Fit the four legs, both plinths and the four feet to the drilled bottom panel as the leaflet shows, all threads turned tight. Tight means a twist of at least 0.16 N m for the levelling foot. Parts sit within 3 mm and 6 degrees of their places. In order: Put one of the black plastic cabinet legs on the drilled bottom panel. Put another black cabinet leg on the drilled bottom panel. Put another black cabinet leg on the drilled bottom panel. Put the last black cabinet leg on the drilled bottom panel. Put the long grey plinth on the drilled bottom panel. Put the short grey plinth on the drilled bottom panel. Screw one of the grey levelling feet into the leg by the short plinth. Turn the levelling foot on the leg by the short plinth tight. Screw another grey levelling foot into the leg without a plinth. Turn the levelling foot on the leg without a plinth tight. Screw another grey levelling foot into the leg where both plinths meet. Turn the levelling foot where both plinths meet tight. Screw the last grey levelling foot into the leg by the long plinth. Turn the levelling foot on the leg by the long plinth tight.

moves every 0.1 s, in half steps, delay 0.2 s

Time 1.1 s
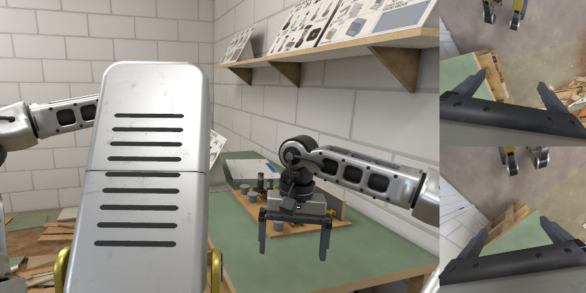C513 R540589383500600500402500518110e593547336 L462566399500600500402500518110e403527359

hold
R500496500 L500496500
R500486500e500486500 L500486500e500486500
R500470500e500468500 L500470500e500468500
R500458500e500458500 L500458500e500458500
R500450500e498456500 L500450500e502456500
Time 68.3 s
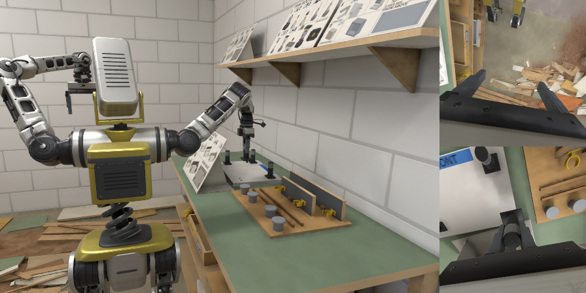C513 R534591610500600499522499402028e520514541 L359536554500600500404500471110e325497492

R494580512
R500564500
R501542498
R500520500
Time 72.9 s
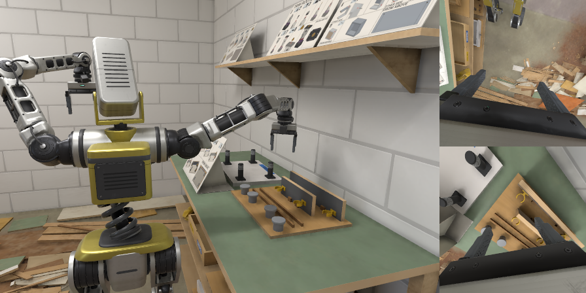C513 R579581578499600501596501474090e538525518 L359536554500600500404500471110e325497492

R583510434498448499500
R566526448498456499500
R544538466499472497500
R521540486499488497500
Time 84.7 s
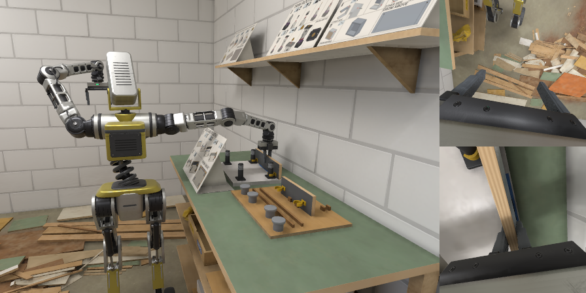C513 R573620664500600500598500521030e511548630 L325536671500600500404500472110e291497609

R498452499
R498420499
R500396500
R497386496498500499500
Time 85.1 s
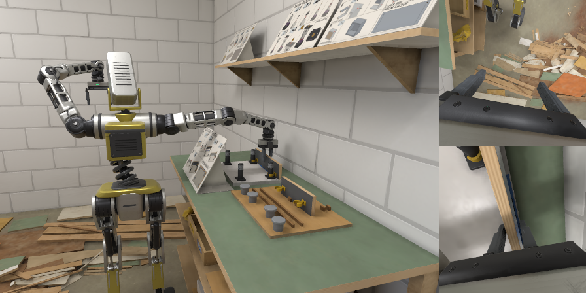C513 R573615664500600501598500521030e511545629 L325536671500600500404500472110e291497609

R494386490
R487406480500498500540
R479446465500496500540
R480478468502496501540
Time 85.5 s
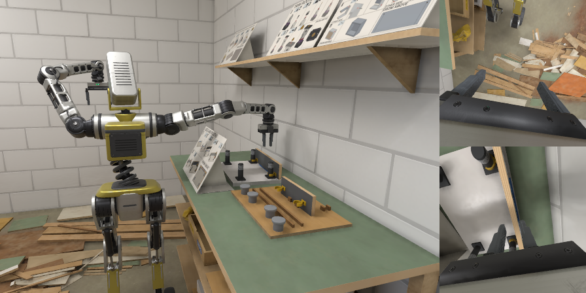C513 R572591663501600500598499521030e509535627 L325536671500600500404500472110e291497609

R490494484501500503520
R497500496499500502500
hold
hold
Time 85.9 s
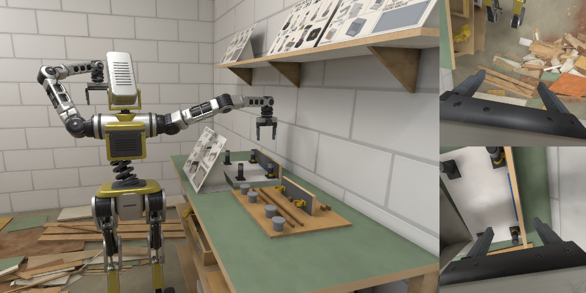C513 R568583657500600500597499523090e507529619 L325536671500600500404500472110e291497609

hold
hold
hold
hold
B498500500
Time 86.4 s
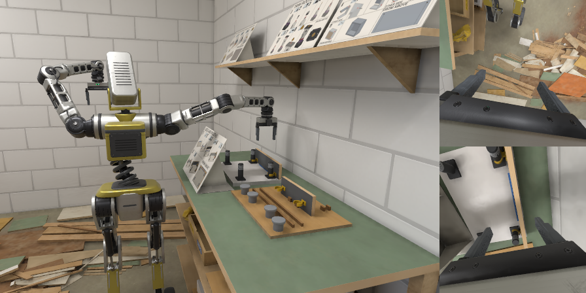C513 R568583657500600500597500524090e507529619 L325536671500600500404500472110e291497609

B492500500
B484500500
B476500500
B468500500
B460500501
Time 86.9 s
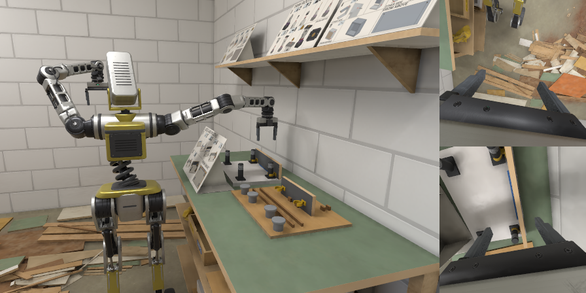C513 R569583654500600500597500524090e508529616 L326536668500600500404500472110e292497606

B453500501
B448500500
B443500500
B439500501
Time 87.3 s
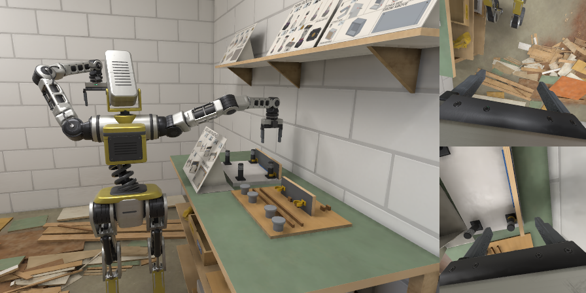C513 R574583638500600500597500524090e513529600 L331536651500600500404500472110e297497589

B436500501
B433500501
B431500500
B431500500
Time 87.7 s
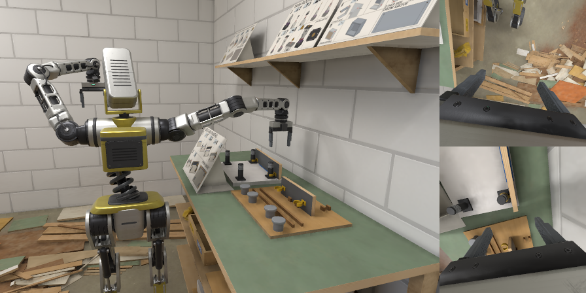C513 R581583613500600500597500524090e520529574 L338536625500600500404500472110e304497564

B432500501
B433500501
B435500501
B439500500
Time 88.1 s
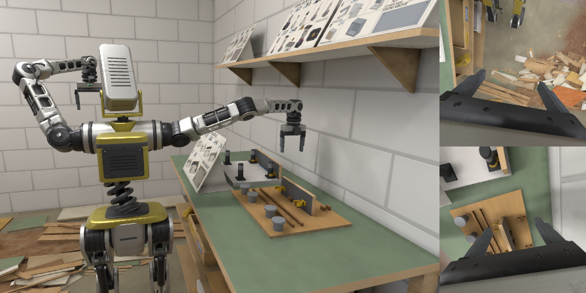C513 R590583583500600500597500524090e529529545 L347536596500600500404500471110e313497534

B444500500
B449500501
B455500501
B461500500
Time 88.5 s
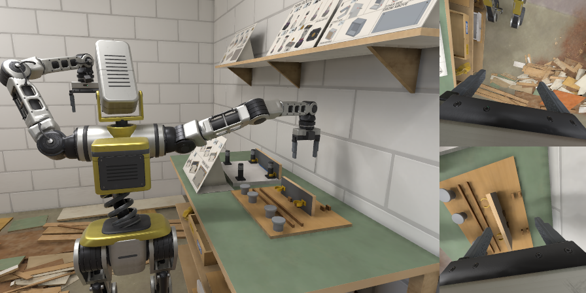C513 R598583557500600500597500524090e537529519 L354536569500600500404500471110e321497508

B468500500
B476500500
B485500500
B493500500
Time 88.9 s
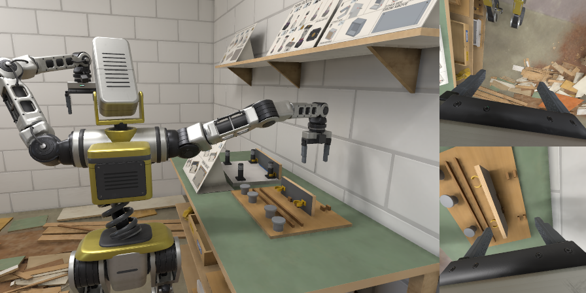C513 R603583540500600500597500524090e542529502 L359536552500600500404500471110e326497490

hold
hold
hold
hold
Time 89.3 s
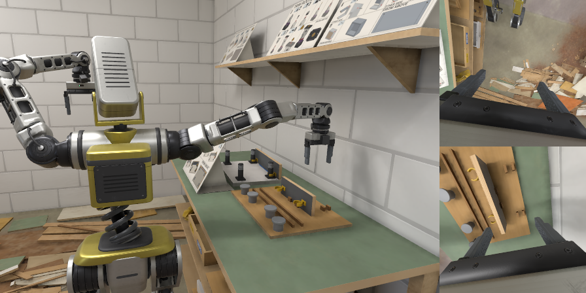C513 R604583537500600500597500524090e543529498 L361536548500600500404500471110e327497486

R468500510500498500500
R435504521500496500500
R420514524500494500500
R425530524502494501500
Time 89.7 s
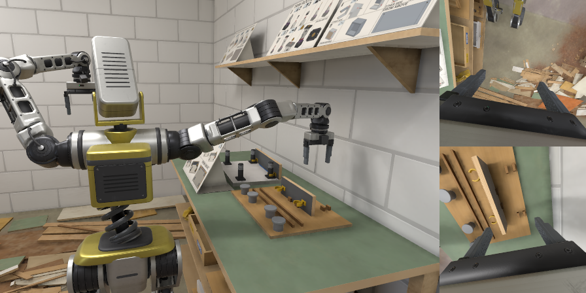C513 R599584538500600500597500525090e541524493 L361536548500600500404500471110e327497487

R454540515
R487538504
R500524500
hold
